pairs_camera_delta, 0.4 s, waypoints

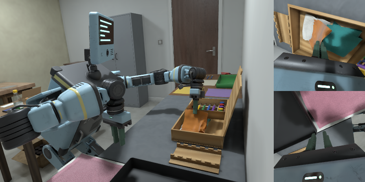R -68 193 724, 9 96 25, -75 -10 65, 24. L 315 112 1011, -6 100 -4, 47 7 88, 2. Base. Camera 495, -9 -96 -25

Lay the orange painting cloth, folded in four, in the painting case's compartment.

R: position x=+0 y=+0 z=+0 | L: position x=+30 y=+13 z=+58 rotation rx=-6.0 ry=-0.2 rz=+3.2 grip=-2 | base forward=+0 left=+0 turn_left=+0.0
